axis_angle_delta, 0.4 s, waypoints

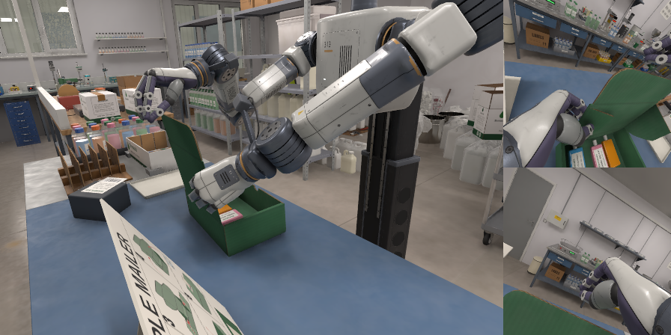R 680 83 318, 56 27 -79, 80 8 59, 0, tips 15 40 125, 21 52 126, 4 51 125, -13 52 122, -27 53 109. L 594 167 171, -6 -86 -51, -97 -8 24, 1, tips 14 -39 123, 22 -56 123, 4 -56 121, -12 -57 120, -28 -58 109. Base. Camera 743 761 428, -37 -86 -35, -91 41 -5

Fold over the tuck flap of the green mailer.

right position: -0.7 5.2 -1.0; rotation: -0.44 -0.85 0.28 0.3; gripper: 0.0; thumb: 0.1 1.5 -0.5; index: -0.1 -0.9 -0.3; middle: 0.0 -0.4 -0.2; ring: 0.0 0.0 0.0; little: 0.0 0.0 0.0
left position: -0.1 -0.1 -0.6; rotation: 0.47 0.87 0.17 0.5; gripper: 0.0; thumb: -0.2 -1.8 -0.8; index: -0.1 1.0 -0.4; middle: 0.0 0.9 -0.5; ring: 0.0 0.2 -0.1; little: 0.0 0.0 0.0
base: 0.0 0.0 0.0
